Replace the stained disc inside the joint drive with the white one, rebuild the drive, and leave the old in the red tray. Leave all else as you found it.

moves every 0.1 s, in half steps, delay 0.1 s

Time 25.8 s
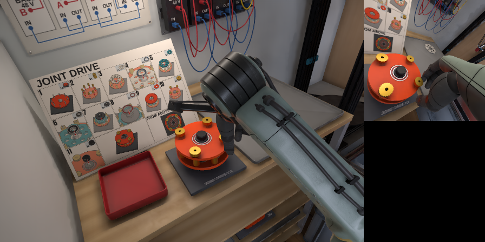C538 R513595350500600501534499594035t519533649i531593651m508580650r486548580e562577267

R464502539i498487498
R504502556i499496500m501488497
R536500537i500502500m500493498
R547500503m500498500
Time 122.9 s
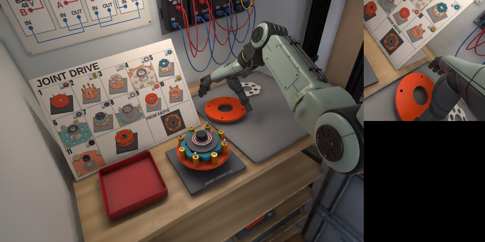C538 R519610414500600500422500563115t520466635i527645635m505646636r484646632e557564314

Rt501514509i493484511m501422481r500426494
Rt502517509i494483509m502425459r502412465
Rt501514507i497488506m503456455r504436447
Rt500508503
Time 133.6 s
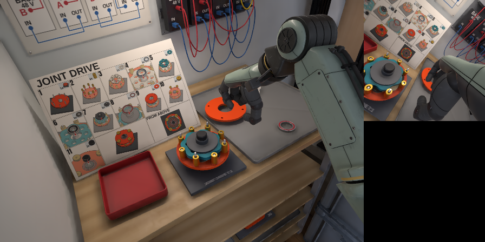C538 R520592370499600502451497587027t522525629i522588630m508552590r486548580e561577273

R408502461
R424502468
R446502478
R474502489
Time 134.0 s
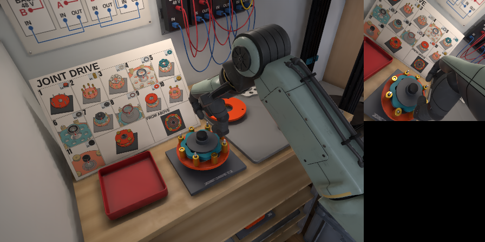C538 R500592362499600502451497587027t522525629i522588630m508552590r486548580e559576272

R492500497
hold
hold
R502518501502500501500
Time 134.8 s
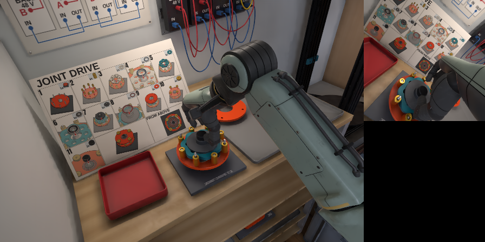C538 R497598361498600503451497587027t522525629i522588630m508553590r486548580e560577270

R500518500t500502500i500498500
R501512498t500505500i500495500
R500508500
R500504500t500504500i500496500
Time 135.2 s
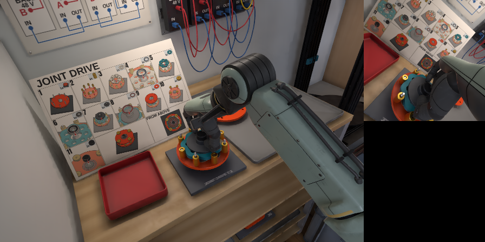C538 R497602361498600503451497587024t522527629i522586630m508553590r486548580e561577268

hold
Rt500498500r500500499
Rt501502499i501496499m500500498r500500497
Rt501506497i501493497m500500496r500500496
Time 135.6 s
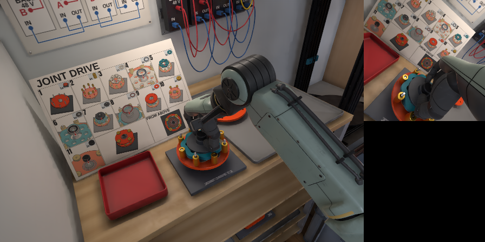C538 R497602361498600503451496587020t522529629i523582630m508553589r486548580e561577268

Rt501511497i502490496r500500496
Rm500500496r500500496
Rt501510497i502490497m500500496r500500497
Rt500508498i501491498m500500496r500500497
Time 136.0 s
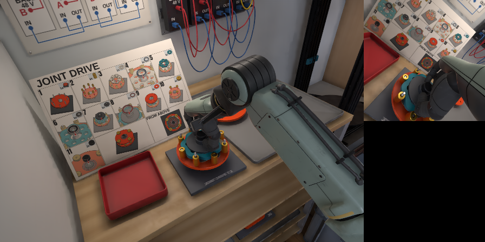C538 R497603361498600503451497587015t523532628i524579629m508553584r486549574e561577268

Rt500504499i500494499m500500496r500501497
Ri500495499m500500496r500501497
Rt500505498i501494498m500500496r500501497
Rt500506497i501493497r500501497
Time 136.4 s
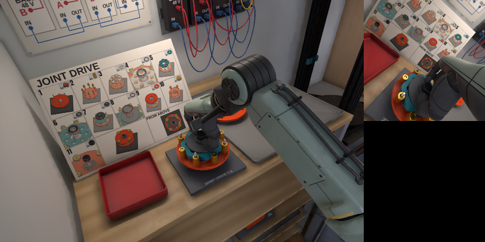C538 R497602361498600503451496587015t523532629i523579630m508553579r486550570e561577268

R500502500t500508496i501491496m500501498r500501498
R500494500t501509496i502490496r500502499
R500486500m500501499
R500472500r500501499
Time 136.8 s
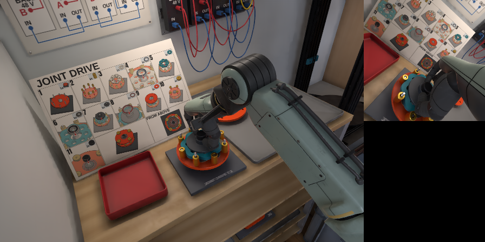C538 R497601361498600503451496587015t523532629i523579630m508554576r486551568e561577268

R500462500t500509496
R500454500
R503450503
R526460517
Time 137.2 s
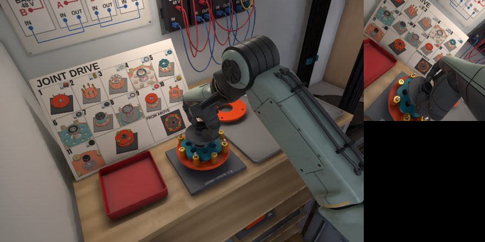C538 R497593361498600503451496587015t523532629i524579631m508554576r486552567e560577271

R552476532
R575490542
R587496548
R590500551
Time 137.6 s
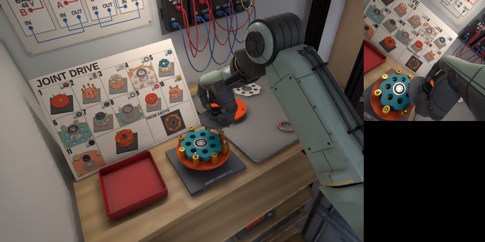C538 R510588368498600503451496587015t523532629i524579631m508554576r486552567e559576274

R587506550
R576530544
R564558536
R544580525
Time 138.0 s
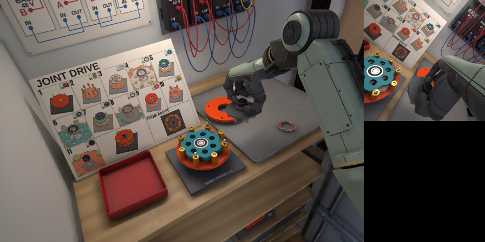C538 R528593379498600503450496587015t523532629i524579631m508554576r486552567e561576278

R527590515
R513578506
R508558503
R502538501
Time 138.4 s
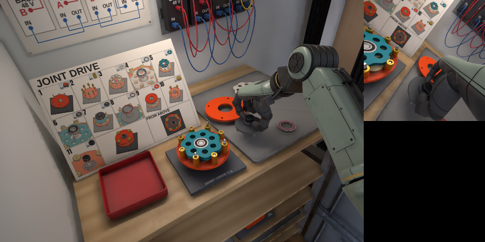C538 R533610382498600502450497587015t523532629i524579631m508554576r486552567e562576275

R500524500
R498514499
R498510499t500507497i501492496
Rt500502499i500497499
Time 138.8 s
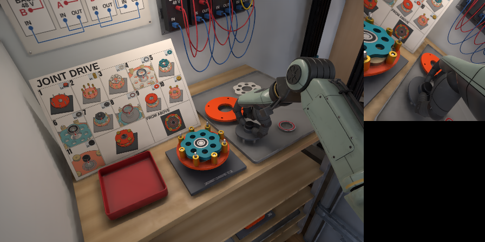C538 R534615382498600503451497587015t523532629i523579631m508554576r486552567e562577273

Rt500499500i500501500
R501498498
Rt500499500i500501500
Rt500498500i500501500
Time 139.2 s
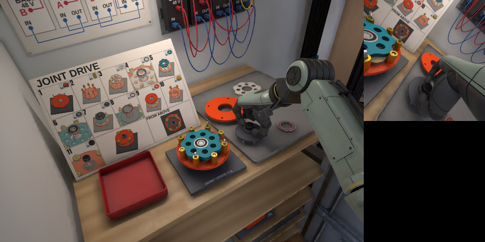C538 R534616382498600503451496587017t523531629i523581631m508554576r486552567e562577272

Rt500496500i500503500
Rt500494500i499507500m500499504r500498504
Rm500500507r500497507
Rm500500507r500497508
Rm500500507r500499507
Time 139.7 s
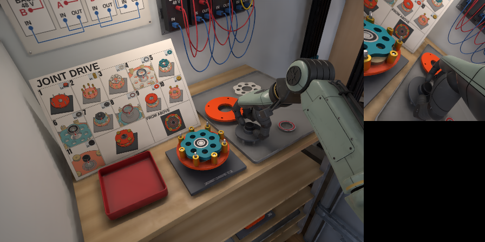C538 R534616382498600503451496587026t523526629i522587631m508553580r487550571e562577272

Rm500499506r500500505
Rm500499505r500500503
R500498500r500500502
R500496500
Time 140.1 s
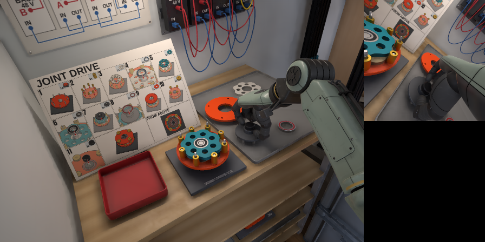C538 R534616382498600503451496587026t523525629i522588631m508552588r486549578e562577272

R500494500
hold
R499498502
hold
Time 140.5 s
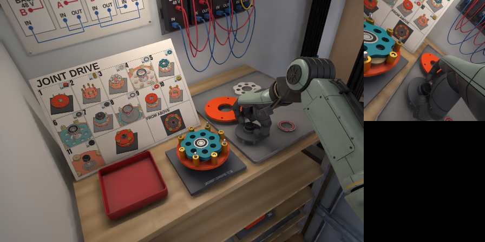C538 R534615382498600503451496587026t523525629i522588631m508552589r486549579e562577273

hold
hold
R501494498
R501486498
R500480500
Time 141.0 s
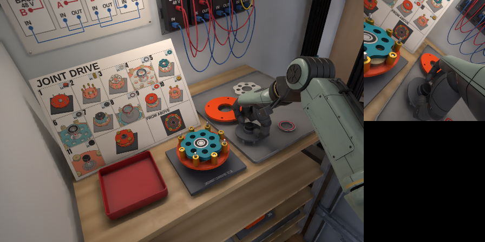C538 R534614382498600503451496587026t523525629i522588631m508552589r486549579e562577273

R500476500
R500470500
R500464500500498500500t500498500i500501499
R498458499500488500500t498495505i498504504
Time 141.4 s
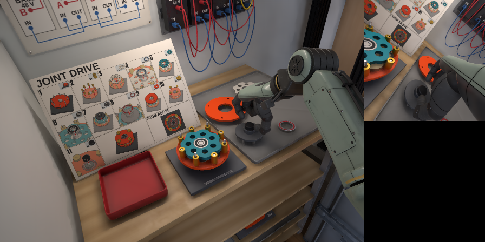C538 R534609382498600503451496587026t523525629i522588631m508552589r486549579e562576274

R496454499500478500500t495492511i497508510
R492450497498472499500t495491514i498506513
R487450494498468499500t499492513i499508513
R477458488498466499500t503490509i500510509
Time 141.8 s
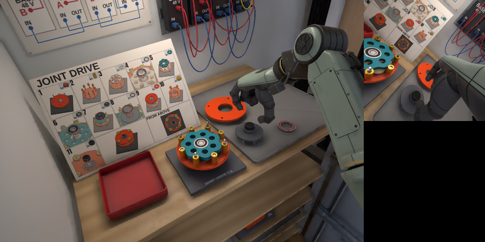C538 R533599381498600503439496579039t518516640i520596641m508552589r486549579e562576280

R468468483498464499500t503491504i500512504
R459480478498464499500t500489501i500511501
R452490473497466501500t501488500i500510500
R447498470497466501500t501487500i500510500
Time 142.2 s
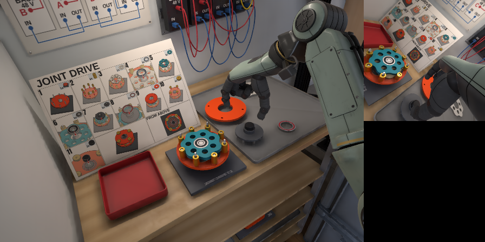C538 R526592378498600502420497560058t520504648i519610650m508552589r486549579e561575286

R445500469500466500500t499489499i500510499
R445502469500466500500t498492499i500507499
R445502469497466501500
R444502471497466501500t500498500
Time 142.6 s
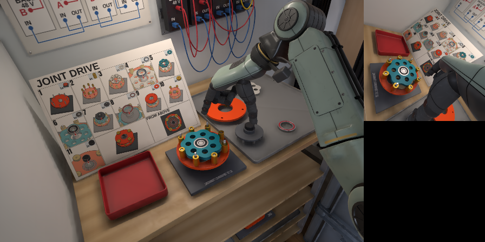C538 R514591371498600502407498537080t520489648i519624649m508552589r486549579e559574288

R444500471497466501500
R445502469500466500500
R449502470500468500500
R458500475497474501500
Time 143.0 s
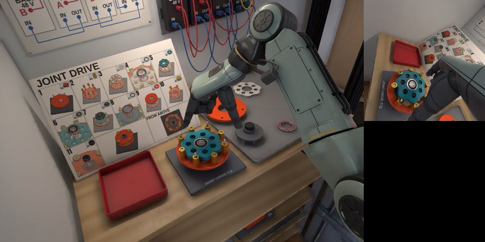C538 R502592364498600501401498511082t520487648i519623649m508552589r486549579e555573291

R468500483497482501500
R484500492499490502500
hold
hold
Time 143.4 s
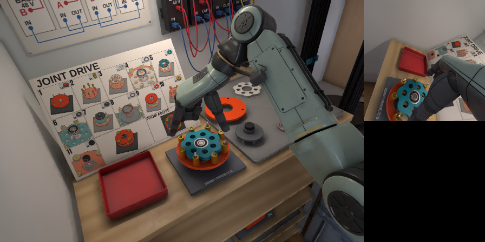C538 R495592360498600500400498496081t520487648i519623649m508552589r486549579e553572294

R503518499
R501538498
R500542500
R500538500
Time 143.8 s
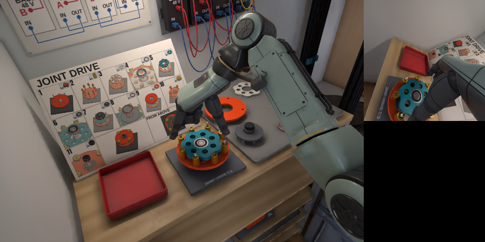C538 R495596360498600500400498496081t520487648i519623649m508552589r486549579e553573292

R500528500
R500518500
hold
hold
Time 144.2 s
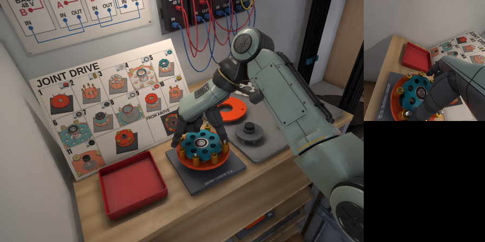C538 R495602360498600499400498496081t520487648i519623649m508552589r486549579e554573290

Rt500503501i500498501
Rt500506501i500495501
hold
Rt499505500i500495500
Rt500506500i500495500
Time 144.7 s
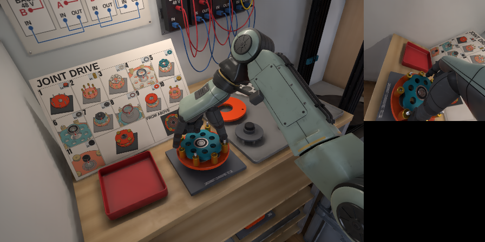C538 R495602360498600500400498496075t520491648i519618650m508552589r486549579e554573290

Rt500506500i500496500
Rt500502500i500499500
Rt500506501i500495501r500500499
Rt500511502i501489502m500500496r500500497
Rt500515502i501486502r500500496
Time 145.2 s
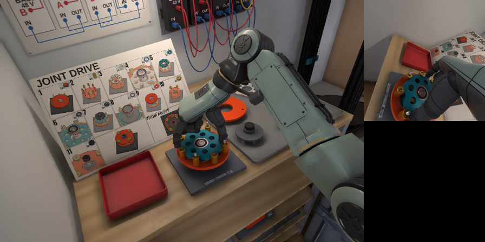C538 R495602360498600500400498496069t520496648i519614650m508552589r486549579e554573290

Rm500500496
R500502500m500500496r500500497
Rm500500496r500500497
Rm500500496r500500497
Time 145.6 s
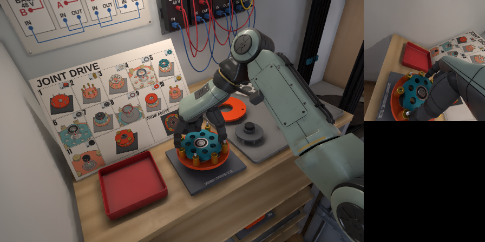C538 R495602360498600500400498496068t519496649i520614650m508552583r487549574e554573290

Rm500500496r500501497
R500500500
R500496500t501513501m500500497r500501497
R500488500
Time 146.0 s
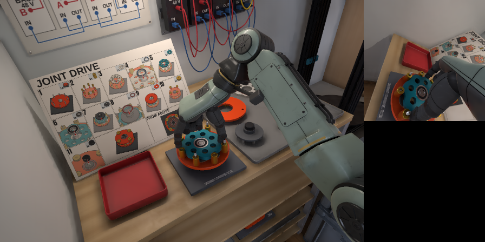C538 R495602360498600500400498496065t519498649i520611651m508553578r486550571e554573290

R500478500i500488501m500501498r500501497
R500470500
R500464500
R505460504
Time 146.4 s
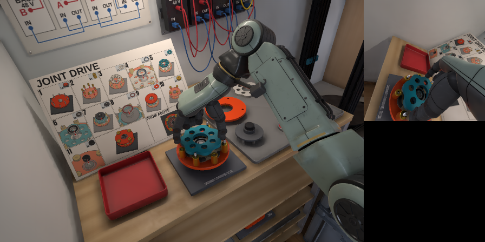C538 R495597360498600500400498497067t520498649i519613650m508553576r486551568e554573291

R528468516500510500500
R557478532500518500500
R580490544498524499500
R591496549498528499500
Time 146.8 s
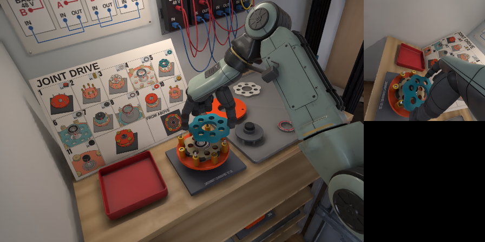C538 R503591365497600500400497506067t520497649i519614650m508554576r486551568e555573293

R595500551501528498500
R595500551501528498500
R595504551501528498500
R594508553501528498500t499514501r500501500
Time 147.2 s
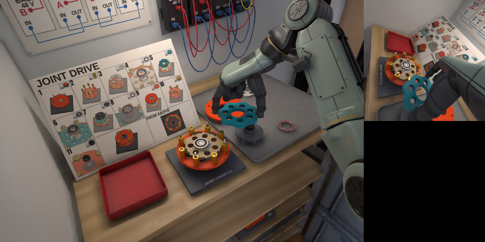C538 R524591376497600500404497527067t520497649i519614650m508554576r486551568e561572295

R594516553501528498500
R592522552501528498500
R593526550501530498500
R593528550501530496500
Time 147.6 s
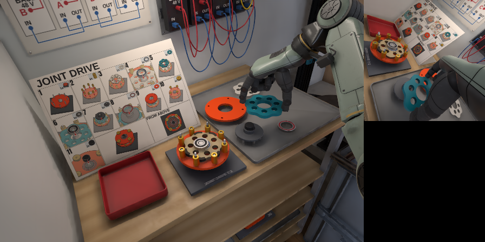C538 R545595387497600500412497547067t519497648i519614650m508554576r486552567e566571298

R593528550501528496500
R590528551503528499500
R592528552503528499500
R591530549501530498500
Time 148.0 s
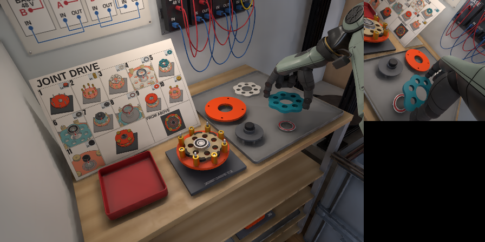C538 R566601399497600501424498565067t519497648i519614650m508554576r486552568e572570302

R585538547501530498500
R577548542501530496500
R552552528503526497500
R525552513503518499500
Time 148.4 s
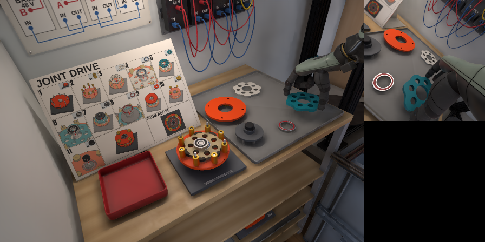C538 R583610408498600500441498580067t519497648i519614650m508553576r486552568e578567307

R505540504503510499500
R499524502
R498514499
R498510499501500498500t501510501i501490501
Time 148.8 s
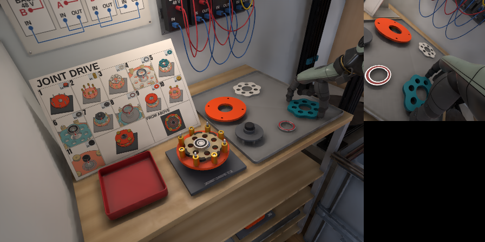C538 R585618409498600502446498584067t519497648i519614650m508553576r486552568e578568305

Rt500503501i500497501
R500502500t499500500i500501500
Rt500499500
Ri500501500
Rt500499500
Rt500497500i500502500
Rt500492499i500506499m500499504r500499503
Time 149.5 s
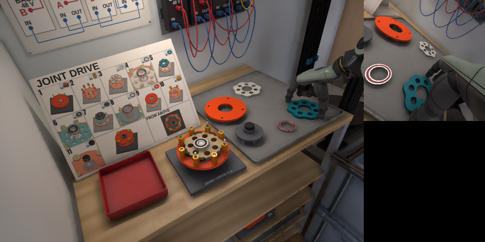C538 R585618409499600502446498584071t519495648i519616650m508553576r486552568e577568305

Rt501489498i500508498m500500507r500499506
Rt501491498m500500507r500499506
Rt501495498m500500507r500499507
Rt500501500m500499506r500499506
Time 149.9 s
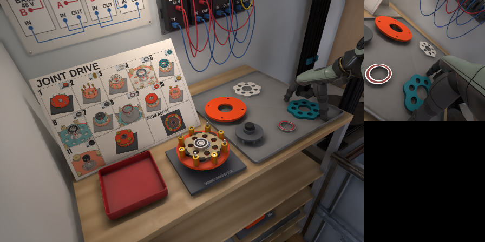C538 R585619409499600502446498584086t520484646i519624648m508553583r487550574e577568305

Rt500503501m500500505r500498505
hold
Rm500500501
hold
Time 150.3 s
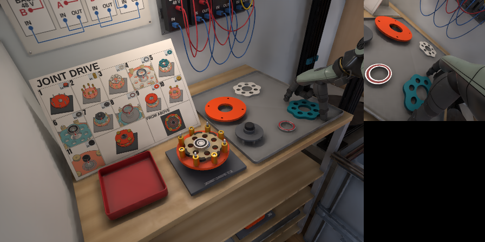C538 R585619409499600502446498584083t520486647i519625648m508553589r487548580e577568305

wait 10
R500494500
R500486500
R500476500
R500472500t500507502i500493502
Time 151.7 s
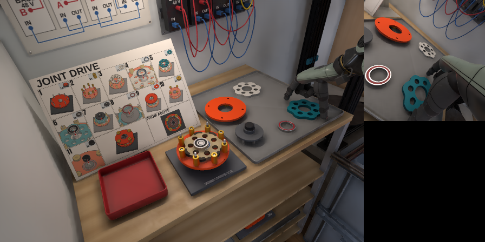C538 R585617409499600502446498584083t520486647i519625648m508552589r487548580e577568305

R500474500t500510502i500489502
R500480500t500512501i500487501
R500476500t500511500i500489500
R494470498t500509500i500490500
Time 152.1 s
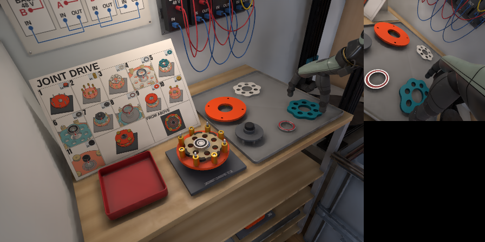C538 R585611409499600502446498584064t520498649i519611650m508552589r487548580e578568305

R471470486500504500500t500509500i500490497
R447476470500508500500t500508498i500490491
R427478459500512500500t500509493i501490486
R416476455500514500500t500510487i502491484
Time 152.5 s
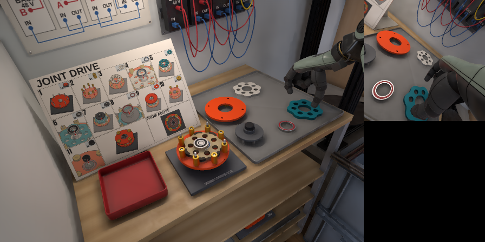C538 R577605405499600502450498586045t520510648i520596644m508552589r487548580e575569302

R413474452500514500500t501510484i501497492
R413472452499514502500t501505489i501498495
R415474453499514502500t501503495i500500499
R414474454499514502500t500502500i500497499m500500499r500500499
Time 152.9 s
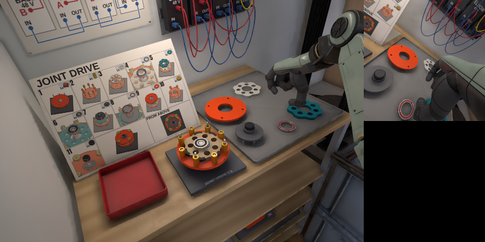C538 R558599394499600503460497592031t521521632i522590631m508552589r487548580e566574289

R412474454497512501500t500500499i500500499m500500501r500501500
R413474452498512499500t500500501i500499500m500500501
R415478453500514500500t501501497i500501500r500500501
R413484452499514502500
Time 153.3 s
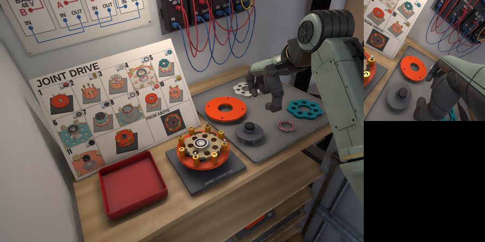C538 R539593384500600503470497595030t521522632i522589630m508552590r487549580e562576280

R411490451499514502500
R410496453499512502500
R410502453499512502500
R411504451499514502500
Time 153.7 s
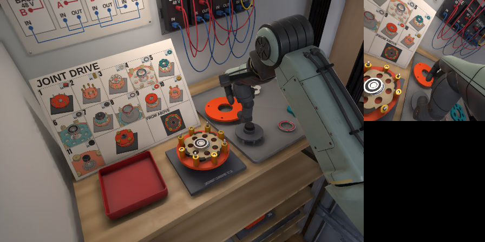C538 R519591373500600503480497598028t522523629i522590631m508552590r487548580e560576274

R411502451499514502500
R414502454500512500500
R430502462500510500500
R450502473499506502500
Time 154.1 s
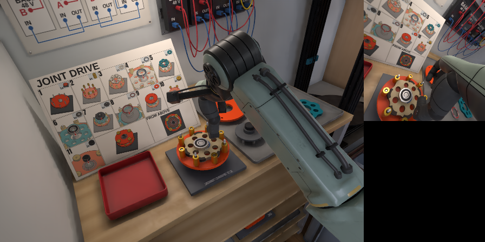C538 R500592363500600504491496600029t522523629i522590631m508552590r487548580e557576273

R475500485
R493500496497500501500
hold
R501500503
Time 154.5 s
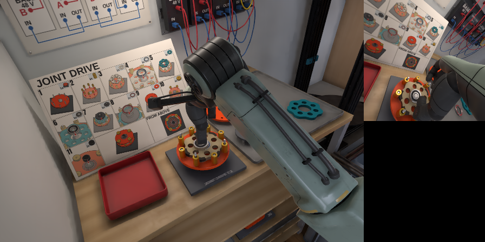C538 R495592360500600503493497600029t522523629i522590631m508552590r487548580e555576274

R501500503500500500500
R500500500
R500510500
R500526500
